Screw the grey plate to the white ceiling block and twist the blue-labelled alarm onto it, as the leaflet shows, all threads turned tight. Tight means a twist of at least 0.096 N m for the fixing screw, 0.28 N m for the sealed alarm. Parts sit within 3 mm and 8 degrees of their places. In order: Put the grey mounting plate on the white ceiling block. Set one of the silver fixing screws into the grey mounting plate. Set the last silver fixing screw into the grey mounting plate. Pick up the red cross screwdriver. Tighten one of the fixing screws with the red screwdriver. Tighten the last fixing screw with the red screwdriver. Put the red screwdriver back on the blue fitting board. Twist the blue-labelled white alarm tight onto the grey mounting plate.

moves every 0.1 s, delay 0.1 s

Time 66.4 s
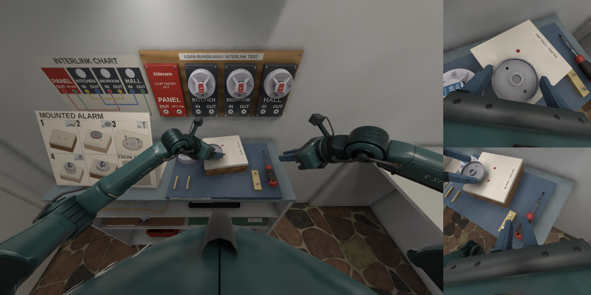C545 R554594332458575552577500563018e632553253 L494611358544571555577501436089e412590281 E499545

L522506518
L516507513
L509505508
L505503505
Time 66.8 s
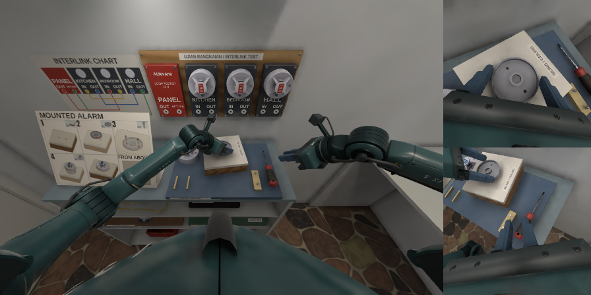C545 R554594332458575552577500563018e632553253 L503614366544571555577501436089e423590287 E499545

L502502502
hold
hold
hold
L501501499499500499500
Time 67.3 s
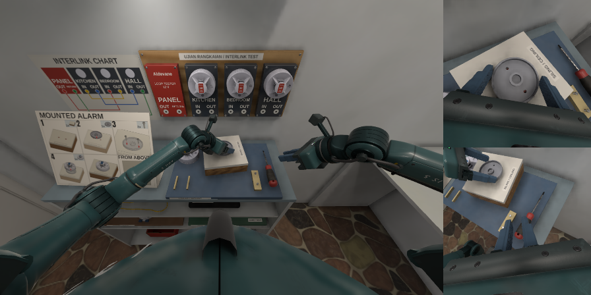C545 R554594332458574552577500563018e632553253 L504614367544571555577501436089e424590288 E499545

L501502498499501499500
L501503498499501499500
L500503499
hold
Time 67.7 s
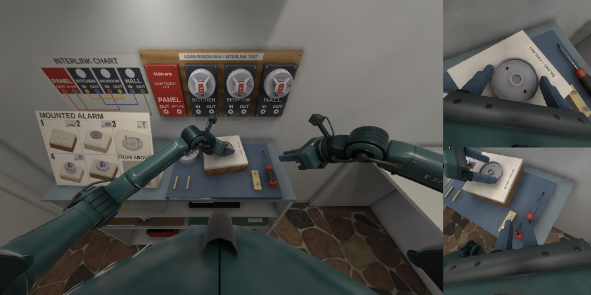C545 R554594332458575552577500563018e632553253 L504615366545571554577500436089e424590287 E499545

hold
hold
R499502499500498499500 L500500500500500500516
R497504499499496497500
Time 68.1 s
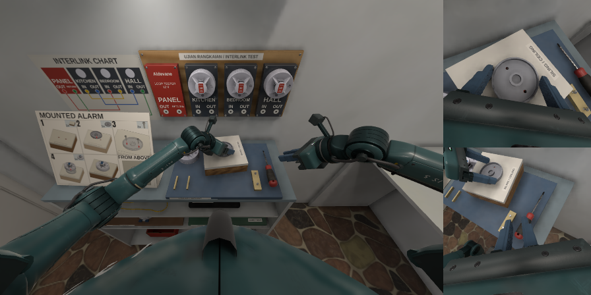C545 R554594332458575551577500564018e632553253 L504615366546571554577499436089e424591287 E499545

R495507498497493494500 L500499500
R494510497495491492500e494505516 L499498499
R492513496494488490500 L497494497
R491514496494486488500 L494489495
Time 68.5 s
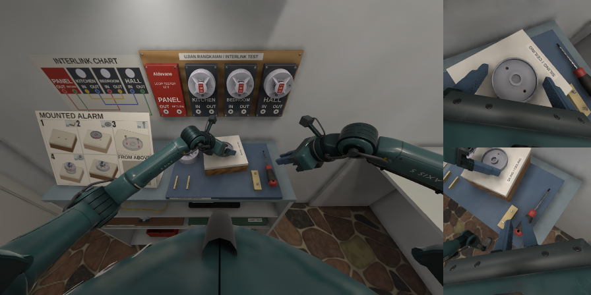C545 R552598331460581543569496572018e631555257 L504615366545571554577499436105e424590287 E499545

R490515496494486487500 L488484491
R491515496494486487500 L480481486500499500500
R491515496494486487500 L472481481500498500500
R491515495493486488500 L465480478500498500500
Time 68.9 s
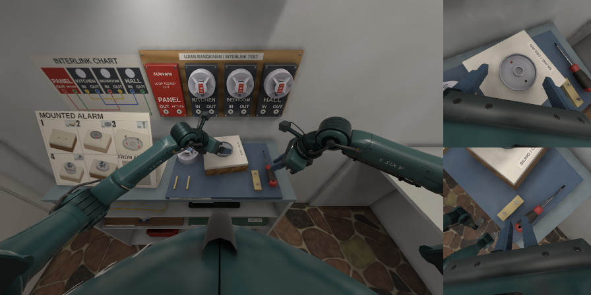C545 R548605330469591526550492586018e625559268 L497607361545571554577499437105e418589286 E499545

R492514496493486488500 L461480476500498500500
R492514496494486487500 L459481474500498500500
R492514496494486487500 L459481474500498500500
R492514497494486488500 L460482475500498500500
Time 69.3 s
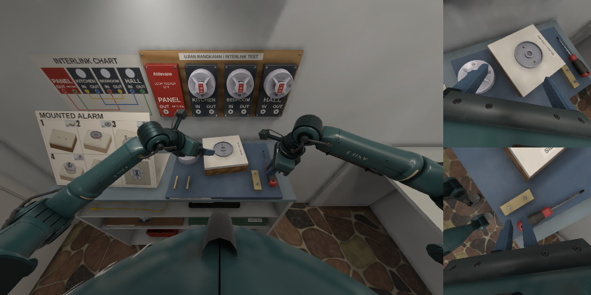C545 R544611328483598512529494595018e617563279 L480599350543571556579500439105e402587277 E499545

R493512497494487489500 L464483477500498500500
R495510497495489491500 L469486481
R496507498497492493500 L477490486499499500500
R498504499498495495500 L486493491
